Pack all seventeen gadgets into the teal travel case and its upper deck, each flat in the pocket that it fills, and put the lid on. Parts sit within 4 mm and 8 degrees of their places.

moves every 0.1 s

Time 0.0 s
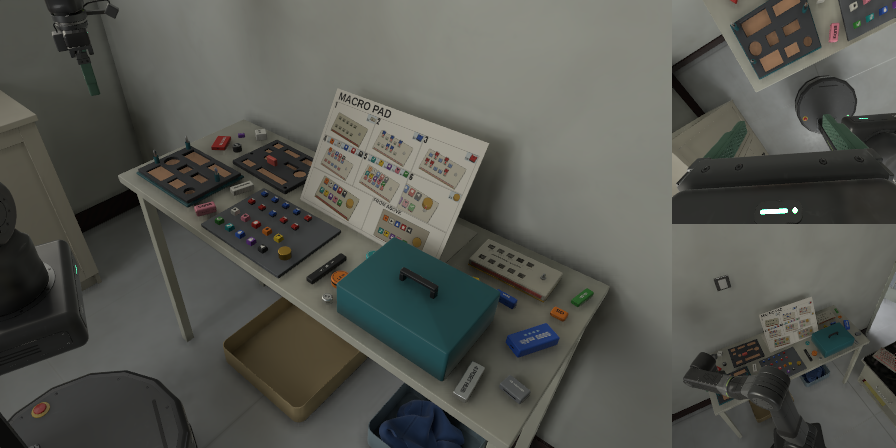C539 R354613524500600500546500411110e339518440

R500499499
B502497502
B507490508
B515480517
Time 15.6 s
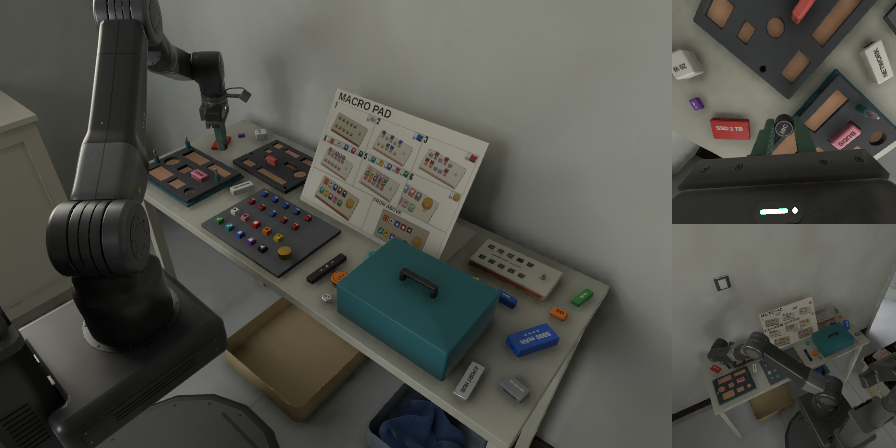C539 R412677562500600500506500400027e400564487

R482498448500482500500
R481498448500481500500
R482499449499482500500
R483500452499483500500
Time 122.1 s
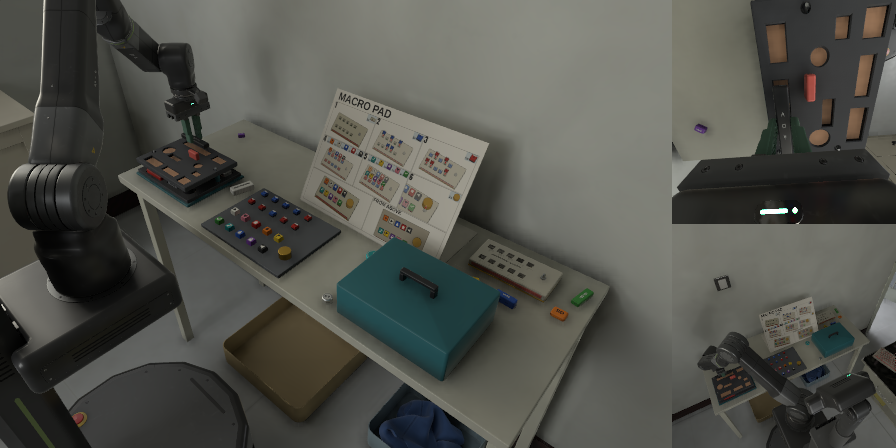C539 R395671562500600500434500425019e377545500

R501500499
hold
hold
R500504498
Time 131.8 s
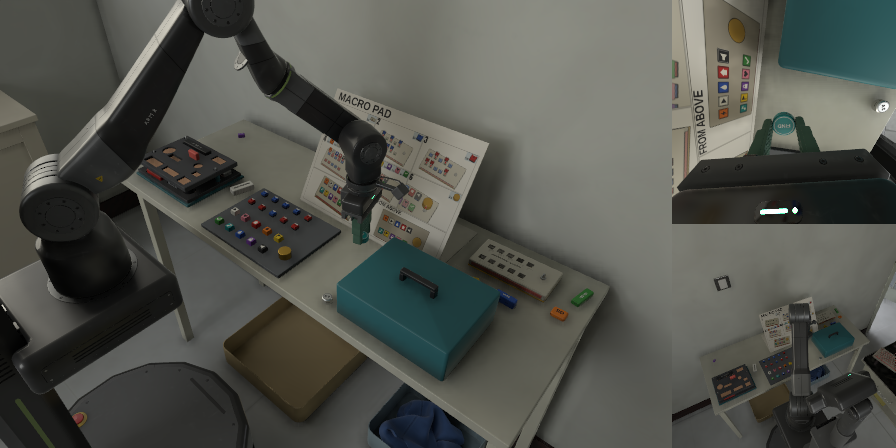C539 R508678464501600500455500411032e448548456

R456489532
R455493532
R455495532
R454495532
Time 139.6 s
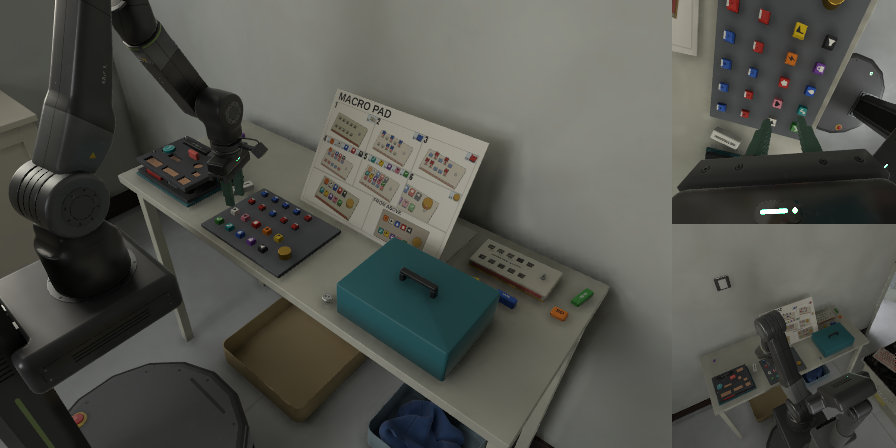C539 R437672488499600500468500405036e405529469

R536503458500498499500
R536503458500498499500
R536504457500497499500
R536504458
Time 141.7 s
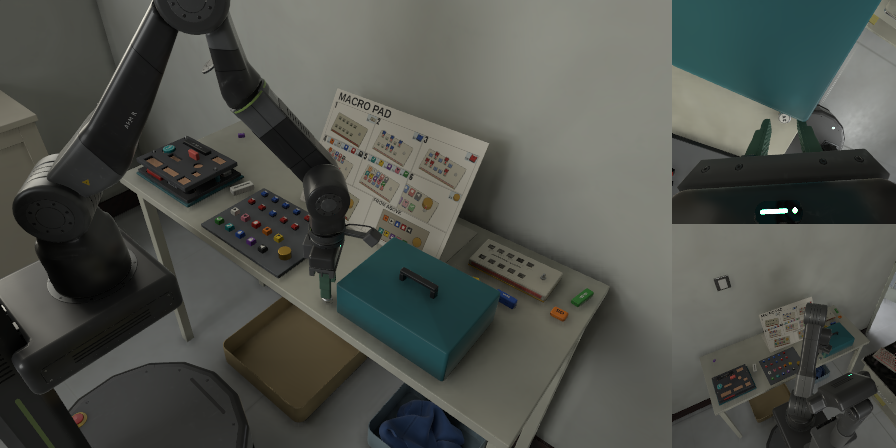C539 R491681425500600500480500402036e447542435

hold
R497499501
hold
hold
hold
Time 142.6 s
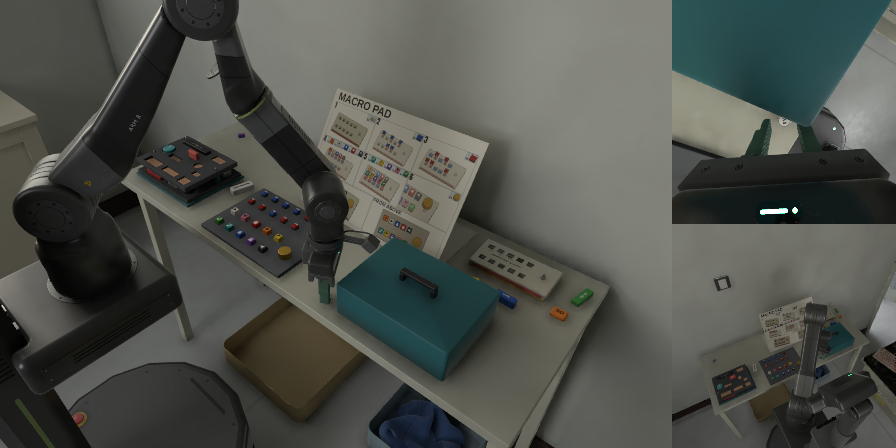C539 R491686425500600500480500402036e450545436

R498509500
R499506500
hold
R499500500
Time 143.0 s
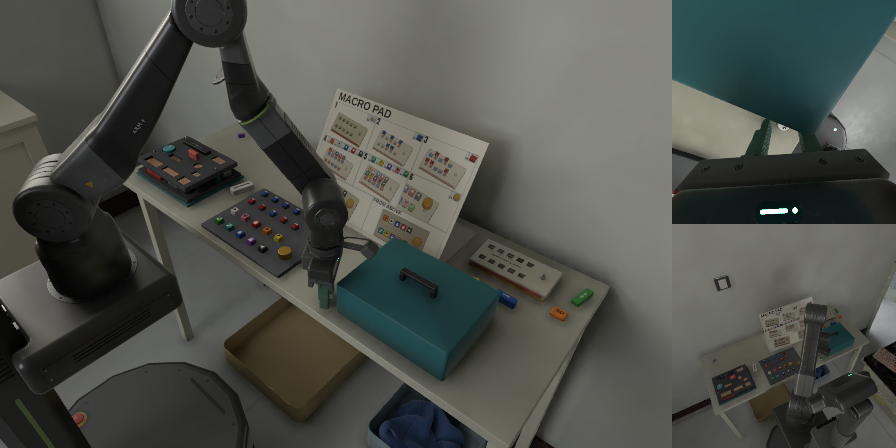C539 R491689425500600500480500402036e452547436

R499499500500501500464
R499500500
hold
hold
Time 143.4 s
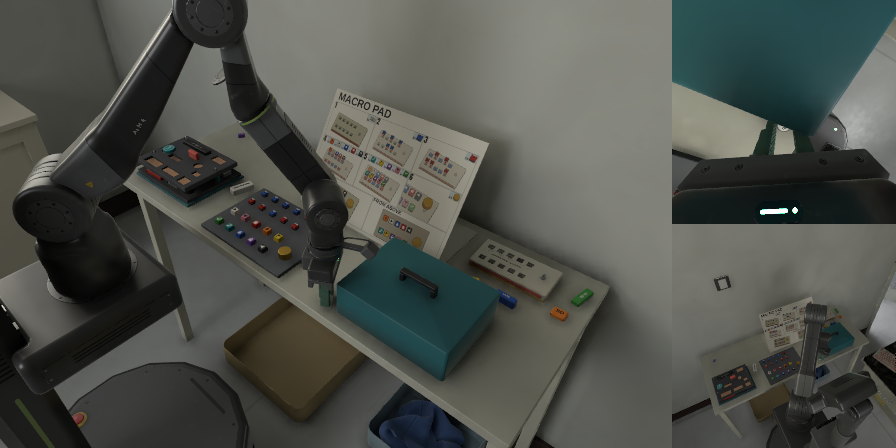C539 R491689425499600500479500402021e452547436

hold
hold
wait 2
R498491501
R497482503
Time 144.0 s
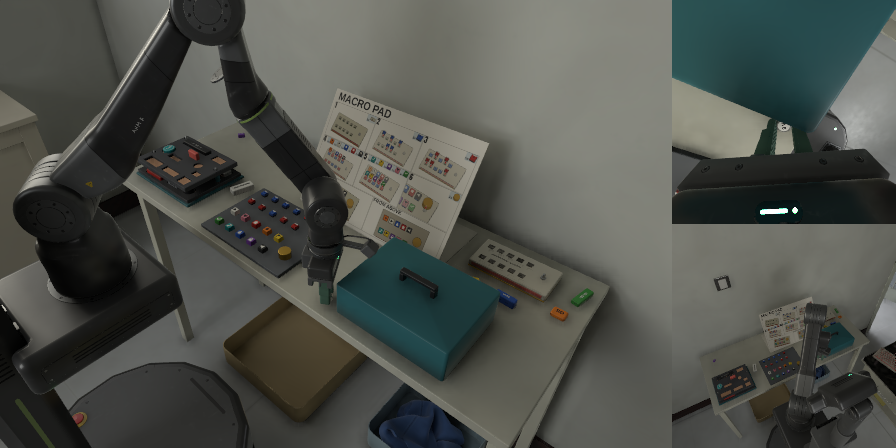C539 R490687425500600500479500402020e451546436

R489475513500501499500
R480473524500503500500
R471477535500505500500
R467484541500505500500
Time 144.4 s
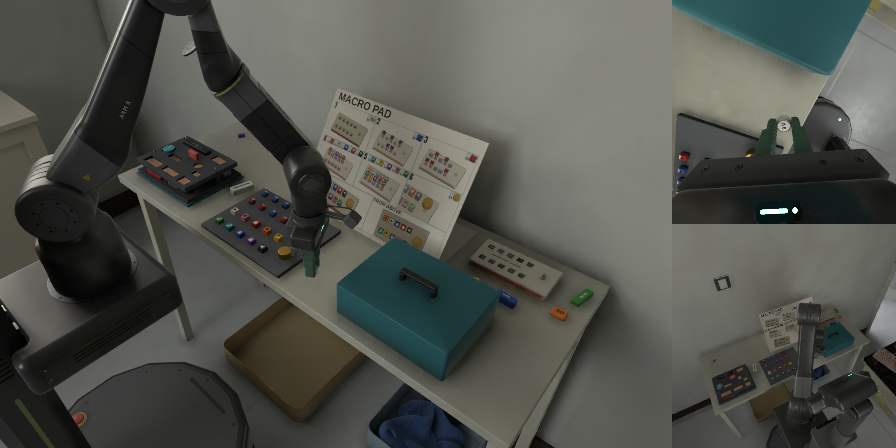C539 R481677437500600500474500403020e440537441

R465491544500505500500
R464494544501506500500
R464496544501506500500
R464496545501506501500
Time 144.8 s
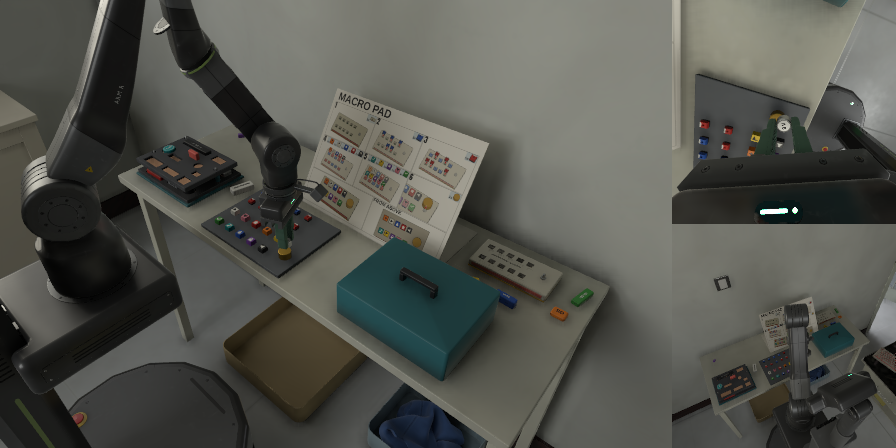C539 R466675456501600500466500406020e428532452

R464496545501506501500
R464495545501506500500
R464496545500506500500
R464496545500506500500
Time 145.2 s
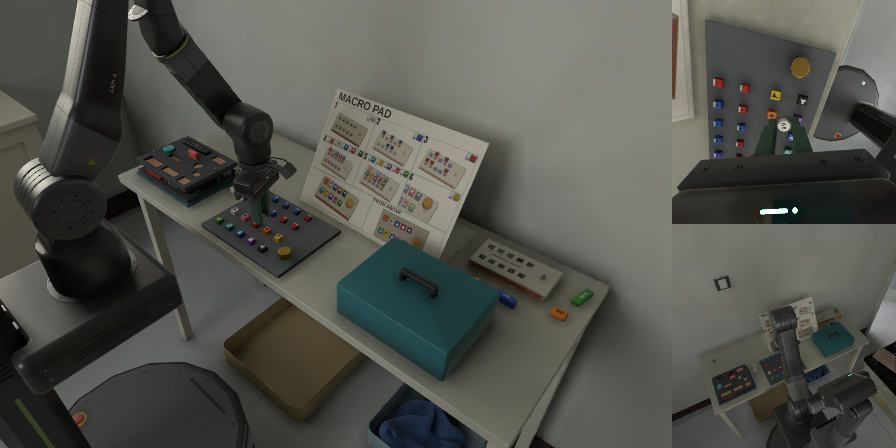C539 R451673475501600499458499409020e417530462

R465496545501506501500
R465496544501506501500
R465496545501506501500
R464496545501506500500
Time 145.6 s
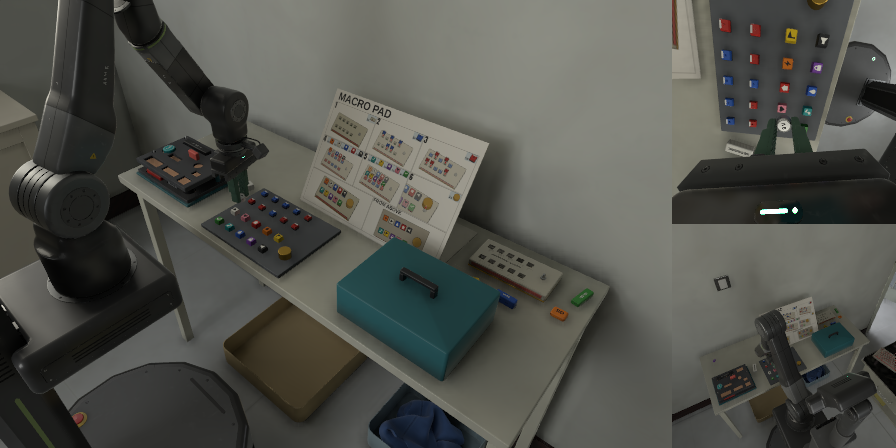C539 R436671494500600500450500413020e405529470

R464496545501506500500
R465496545501506500500
R465496545500506501500
R465496545500506501500
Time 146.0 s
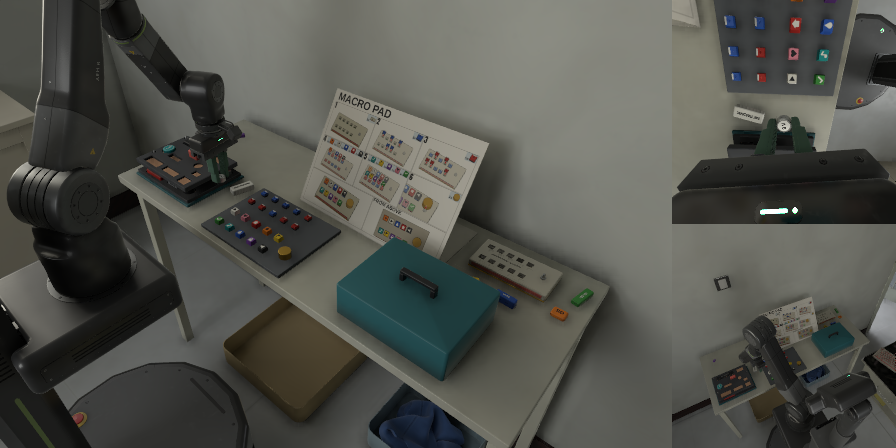C539 R421670513500600499442500418020e394530477

R466497545501506501500
R467497543501505500500
R470498538501505500500
R474500533501505501500
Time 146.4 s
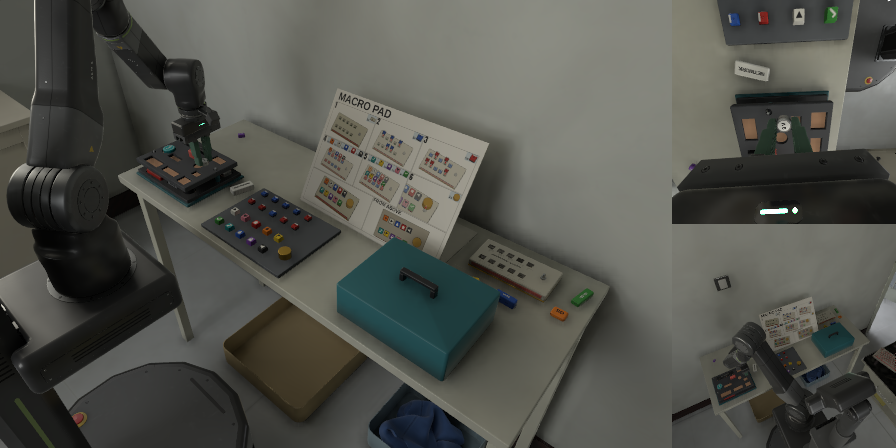C539 R407669530501600500436500423020e385533484

R479502526500504501500
R484503520
R490504512500501500500
R495505506501501500500
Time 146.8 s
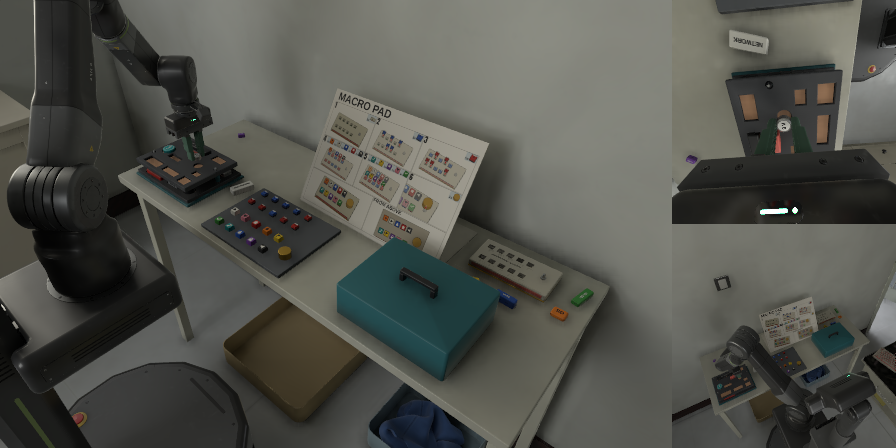C539 R401671538500600499434500425020e381536489

hold
hold
hold
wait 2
R501499498
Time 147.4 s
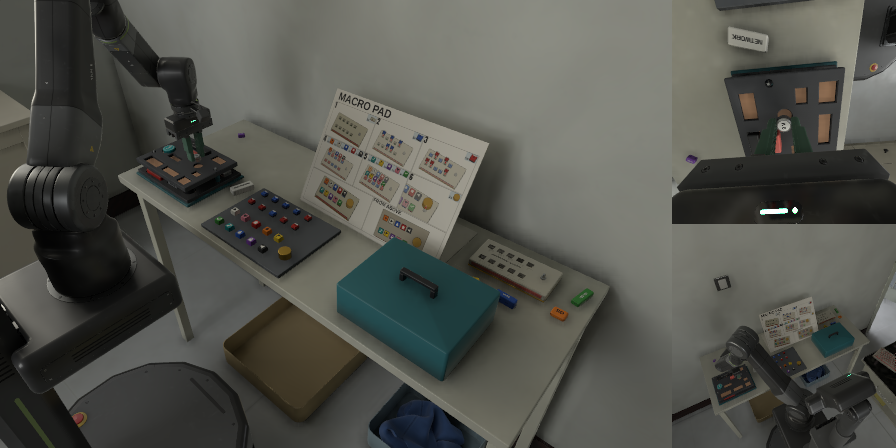C539 R401671538500600500433500425020e381536489

hold
R501499498
hold
hold
R500504499
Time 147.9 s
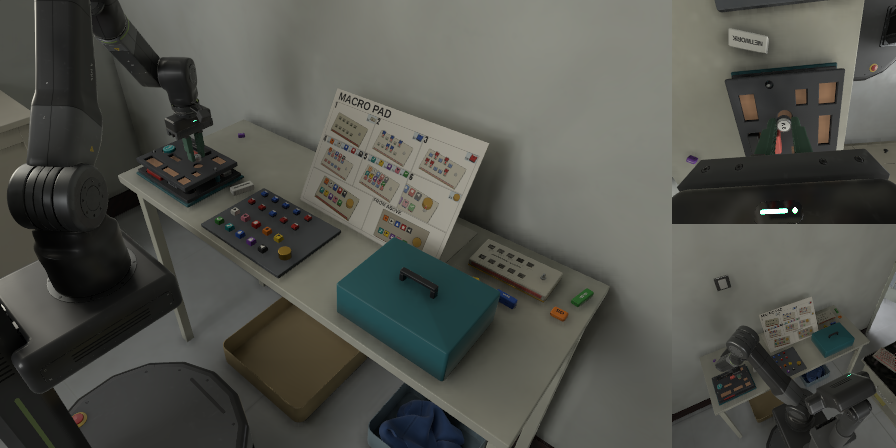C539 R401671538500600500433500425020e381536489

R500509499
R500510499
R500508499
R500505498
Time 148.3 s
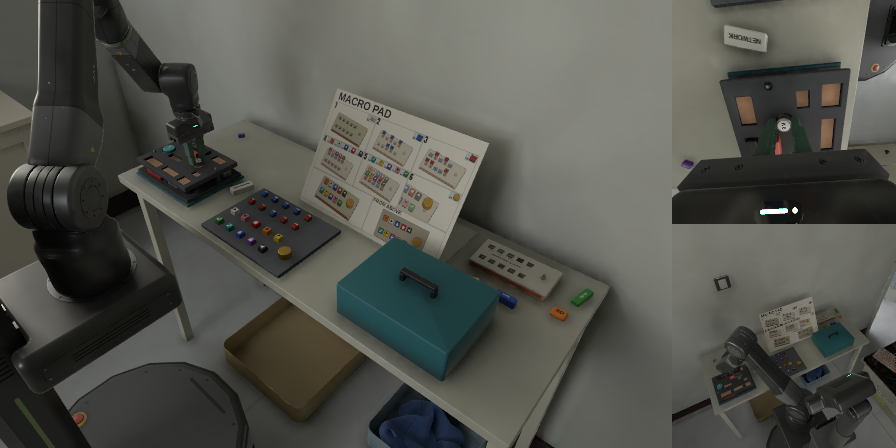C539 R401675538500600500433500425020e381538492

R500504498
R500502499
R500501499
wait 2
R500500499500500500510
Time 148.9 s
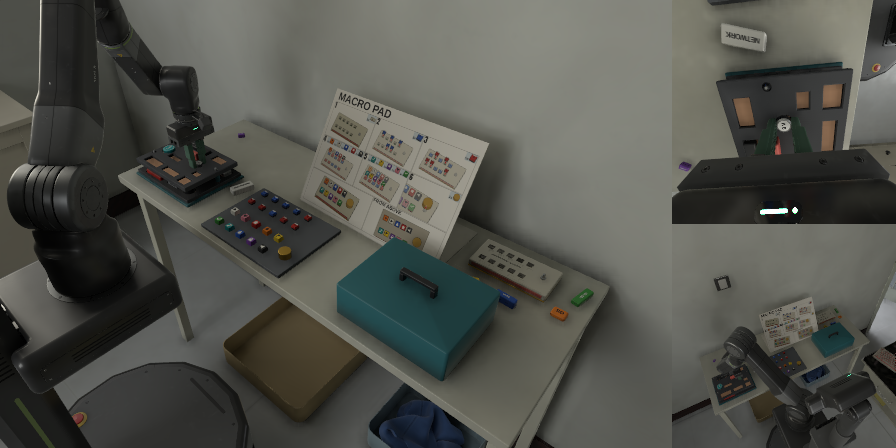C539 R401676538500600500433500425020e381539493

R500500499500500500508
hold
hold
R501495498500499500500
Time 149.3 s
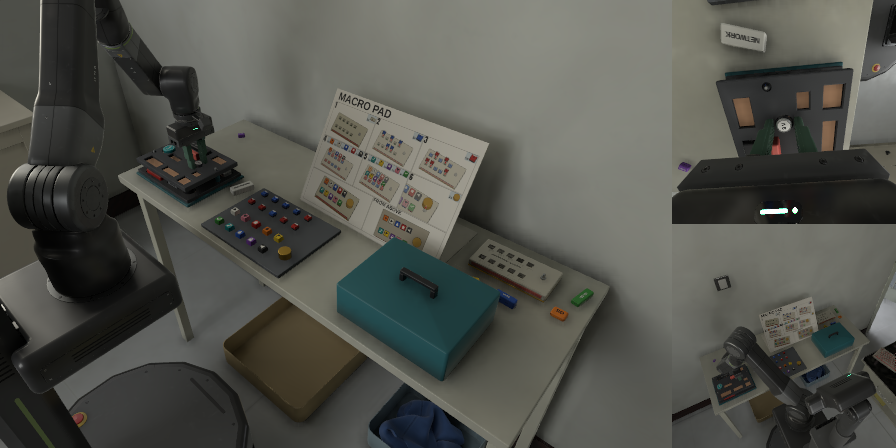C539 R401676538500600500433500425028e381539493

R502489498500497500500
R506485497500493500500
R510486495500488500500
R513489494500485500511
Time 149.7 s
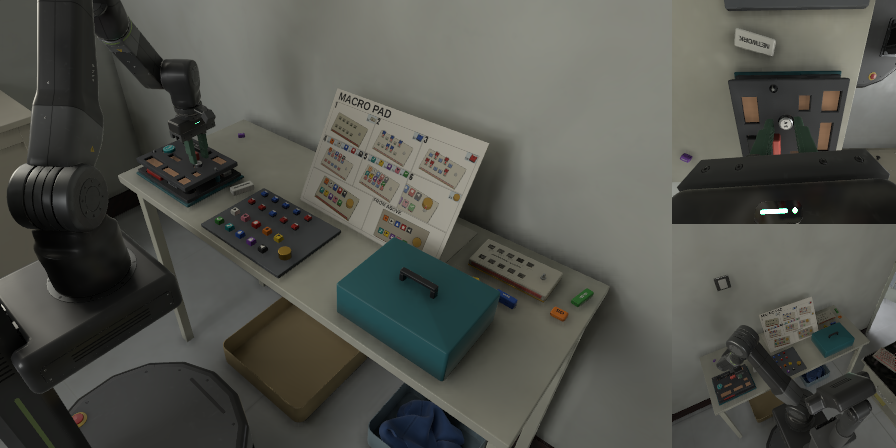C539 R404672537500600500441500419028e382536489

R514493493500483500500
R515495493500481500500
R516497493500481500500
R516498494500481500500
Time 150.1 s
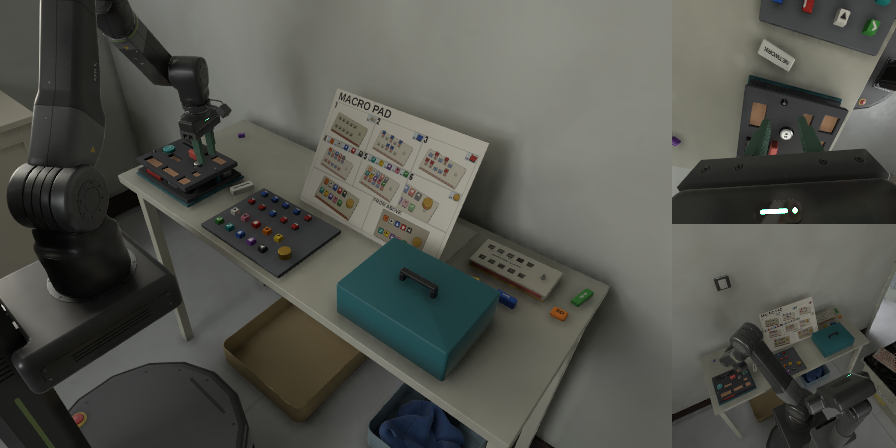C539 R410669535500600500465500406039e386535487

R515499494500481500500
R515500493500481500500
R515501493500481500500
R516502493500481500500
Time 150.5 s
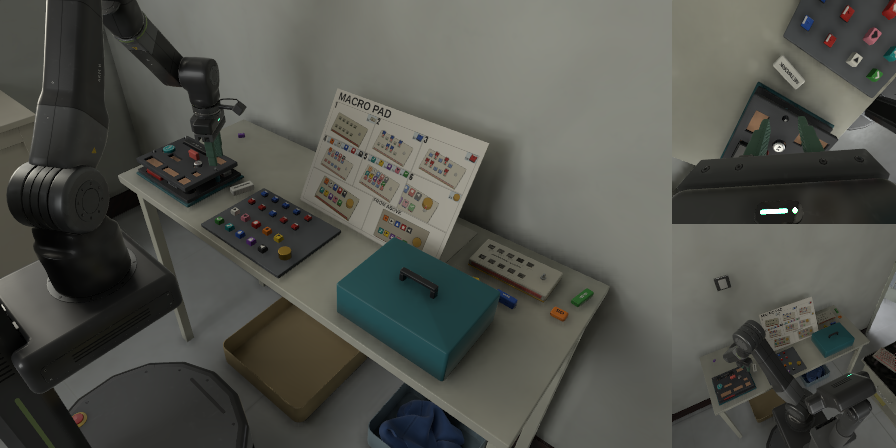C539 R417670532500600500493500400039e390535486

R516502494500481500500
R515502493500481500500
R515503493500481500500
R515505493500482500500
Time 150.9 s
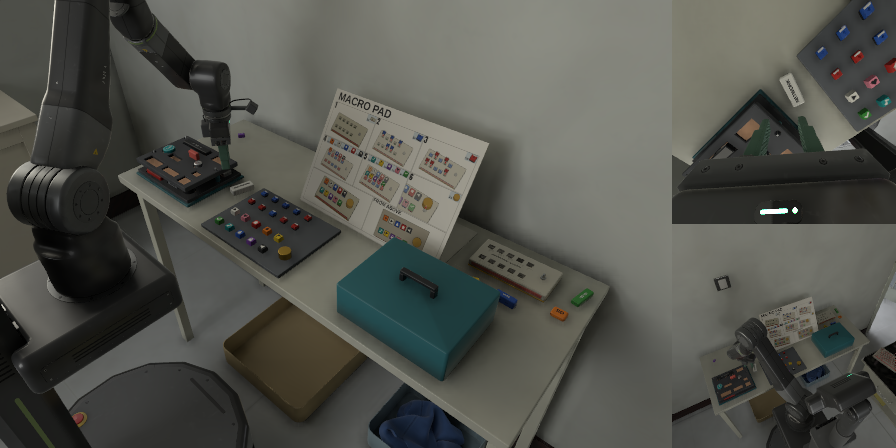C539 R423671530500600500521500402039e394536487

R515507494500482499500
R514508494501483499500
R512510494500485500500
R510512495500488500500
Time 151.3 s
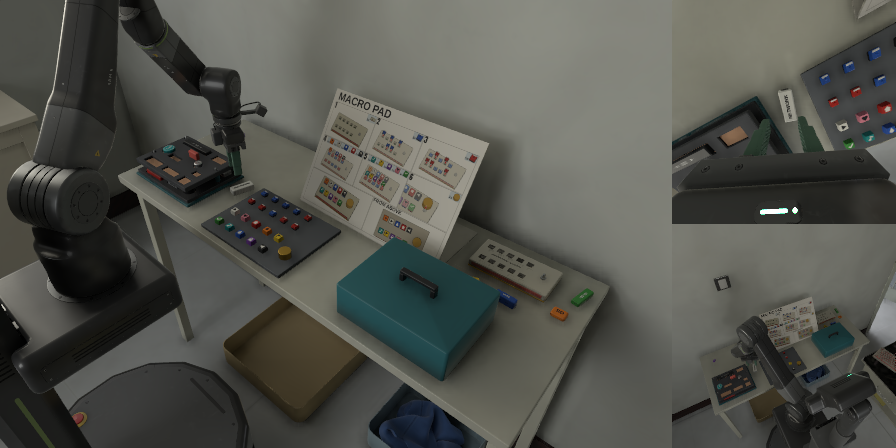C539 R429675528500600500545500411039e398538488

R507514496500491500500
R504513497500494500500
R502510498500497500500
R501505499
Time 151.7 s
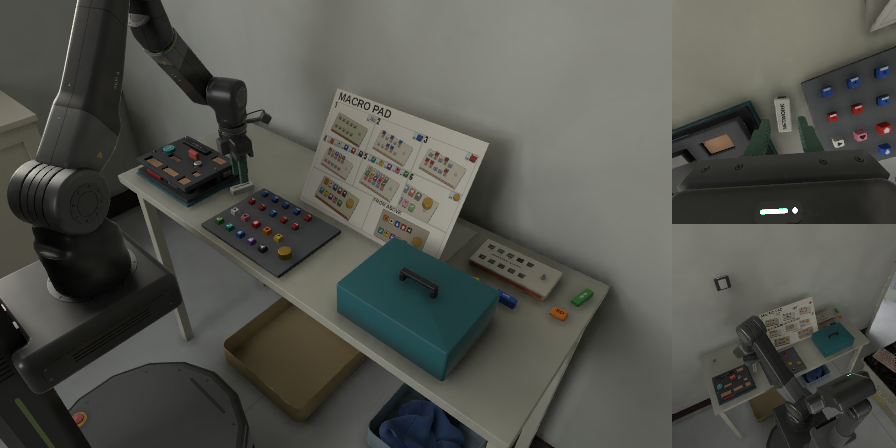C539 R432680527500600500554500416039e401542492

R500502499
hold
hold
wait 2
R500505500
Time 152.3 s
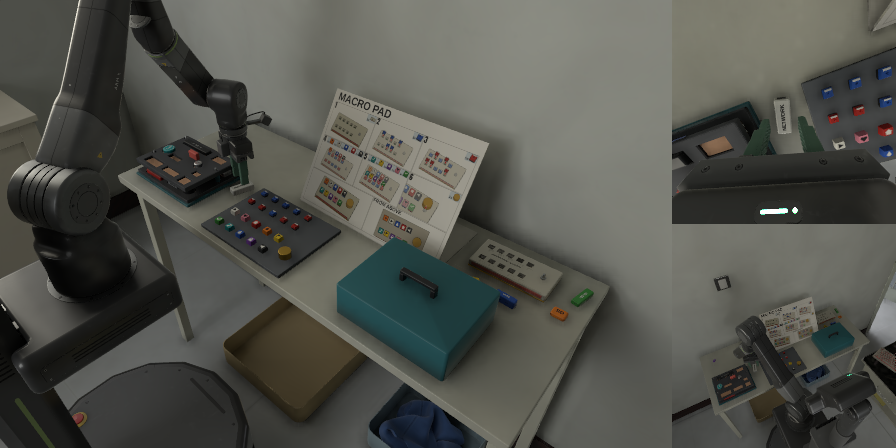C539 R432681527500600500554500416039e401542492

R499512500
R499514500
R500511499
R500508499
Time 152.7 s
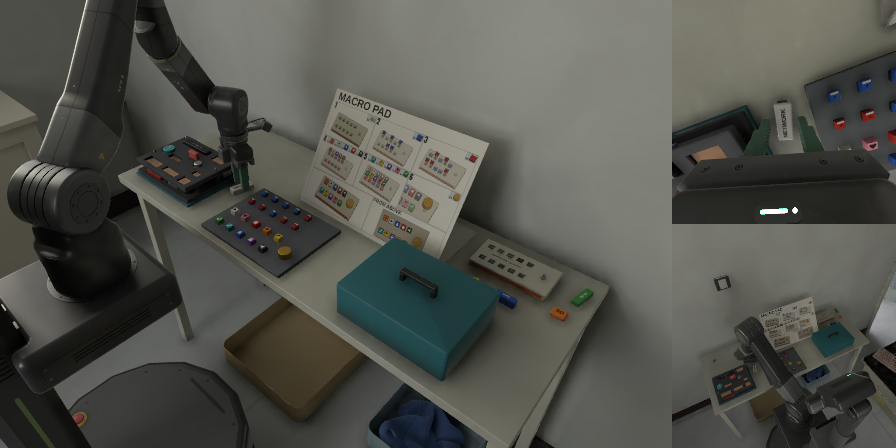C539 R432686527500600500554500416039e402546496

R500505499
R500502499
R500500499
R500500499501499500461
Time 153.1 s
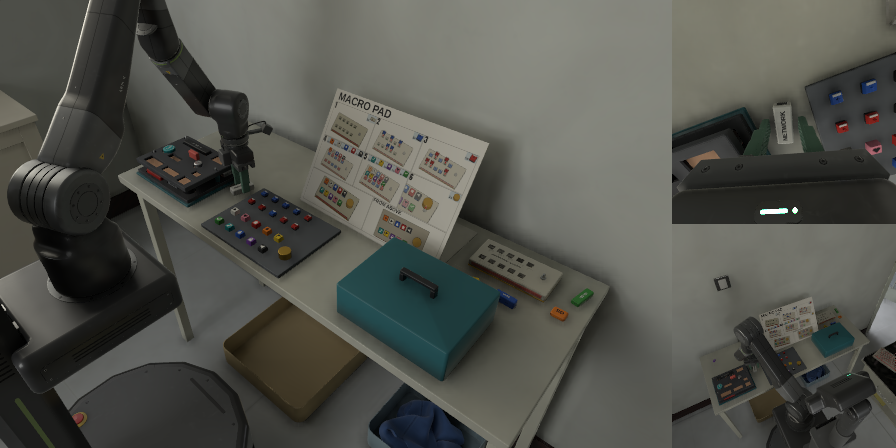C539 R432688527500600500554500416039e403547497

hold
R500500499500500500500
hold
hold
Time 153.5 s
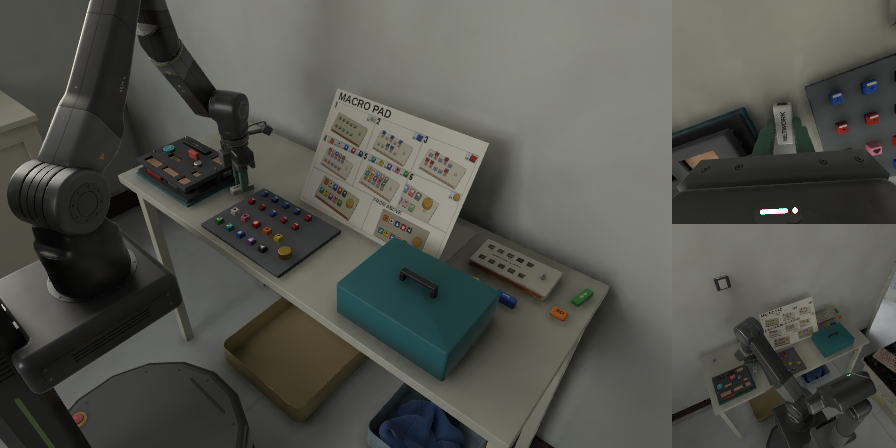C539 R432688527500600500554500416024e403547497

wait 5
R499500499
hold
hold
hold
R499491499
R499482500
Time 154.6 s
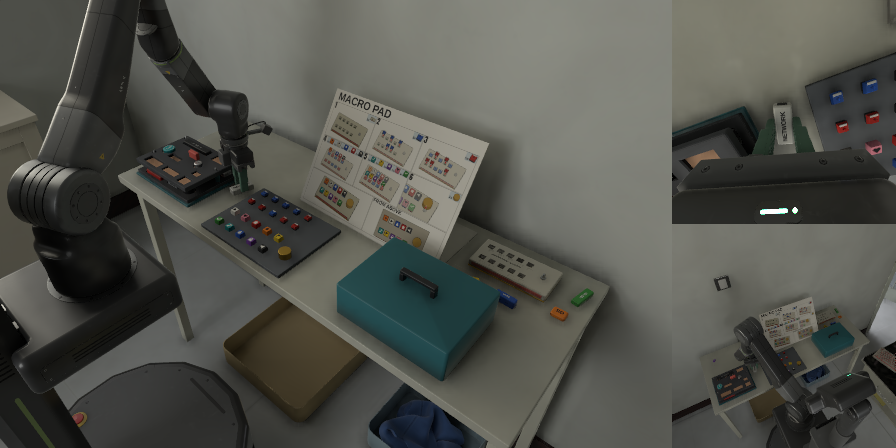C539 R431687527500600500554500416024e402546496

R499471500
R496465500500502500500
R487467502500508500500
R478474505500514500500
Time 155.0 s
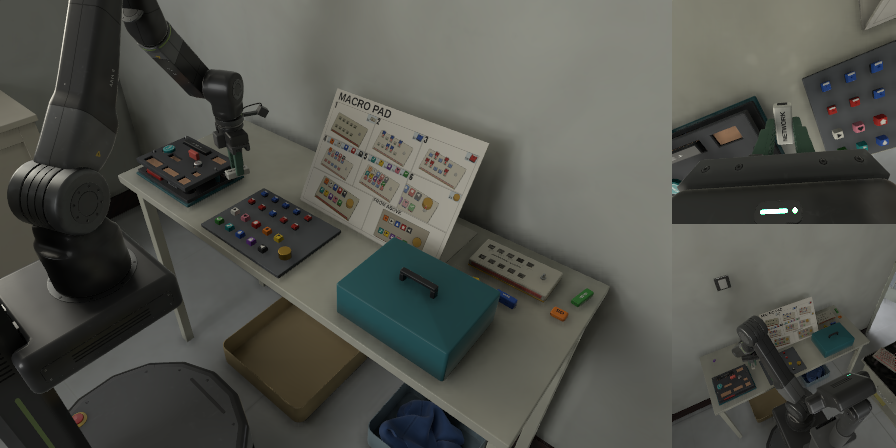C539 R429674528500600500550500413024e398538488

R472483507500517500500
R469489508500518500500
R468492508500519500500
R468494508500519500500
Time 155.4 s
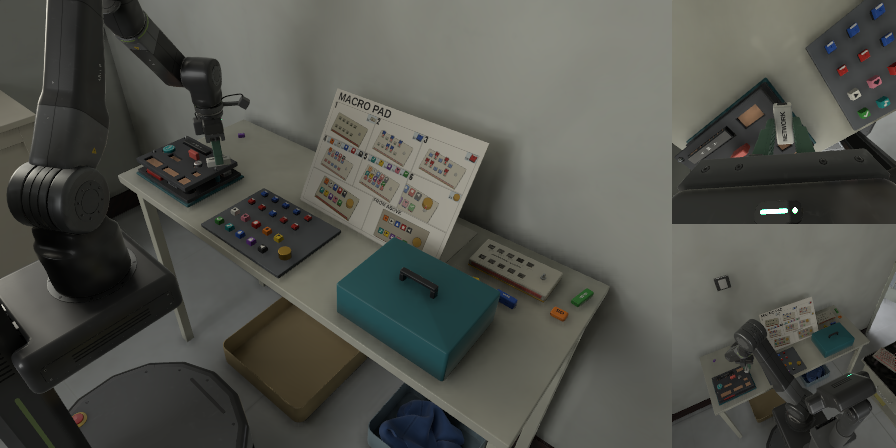C539 R416669531501600500525500403024e389534485

R468497508500519501500
R468498508500519501500
R469498508501519500500
R469498508501519500500
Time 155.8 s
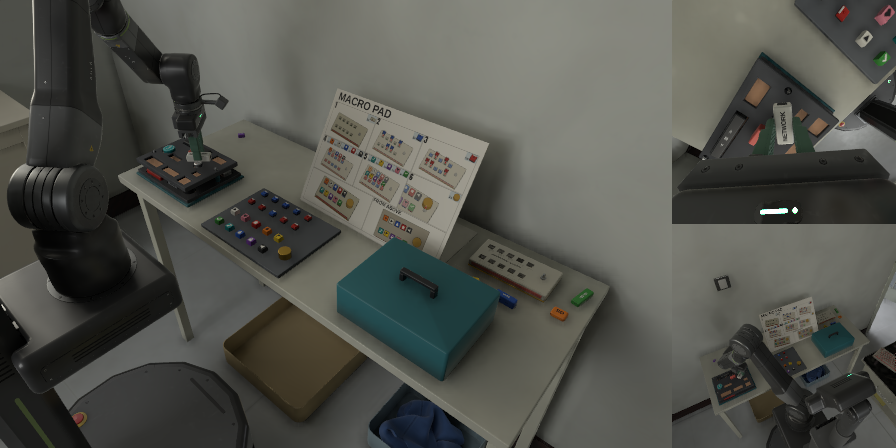C539 R403668535500600500497500400024e381534486

R469498507500519500500
R468499507500519501500
R468499508500519501500
R469499508500519500500
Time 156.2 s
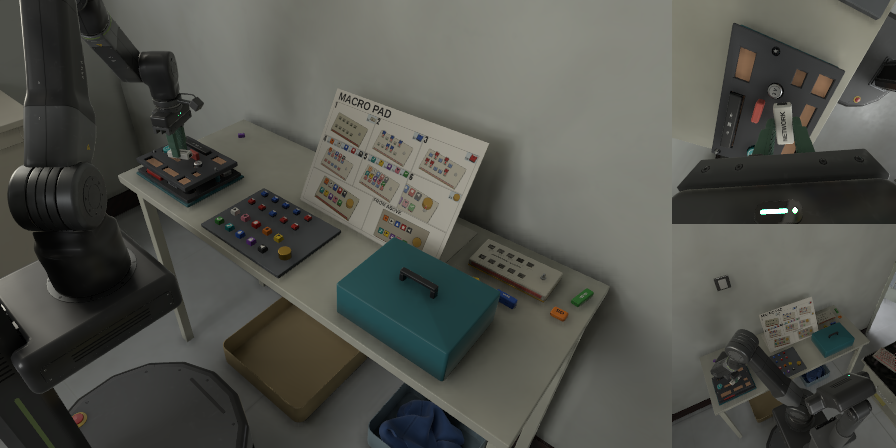C539 R389667539500600500469500405024e374534486

R470499507500519500500
R471500507501518500500
R474501507501516500500
R477502506500514500500
